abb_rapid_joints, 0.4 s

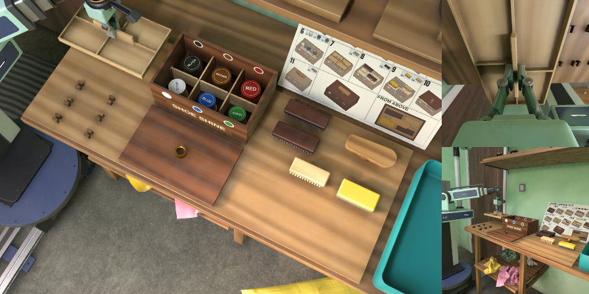R joints -48 100 14 12 0 -99 48, 371 357 133, 0 1 -100, 0 -100 -1, 7. Torso joints 588. Base. Camera 988 -167 1236, -18 31 -93, 89 46 -2
MoveAbsJ [-48.0,99.8,13.7,11.5,0.1,-99.4,47.9], vmax, fine, tool0;
g_MoveTo 7.2;
Set_torso [588.3];
Set_base [0.0,0.0,0.0];

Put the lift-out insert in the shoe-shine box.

MoveAbsJ [-41.5,103.9,48.1,46.1,0.1,-103.7,41.4], vmax, fine, tool0;
g_MoveTo 0.0;
